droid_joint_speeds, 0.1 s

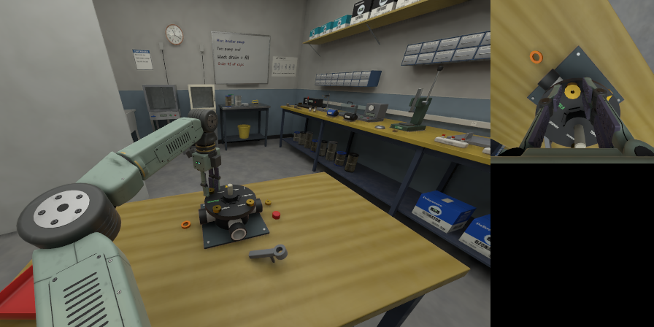R joints -23 113 82 75 69 103 -91, 766 -173 119, 0 0 -100, 58 -82 0, 35. Torso joints 566. Base. Camera 238 -43 468, 80 -42 -43, -46 -89 0

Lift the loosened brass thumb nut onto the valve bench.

[0.03, -0.12, -0.16, 0.00, 0.15, 0.13, 1.93, 0.71, 0.000, 0.000, 0.000, 0.00]
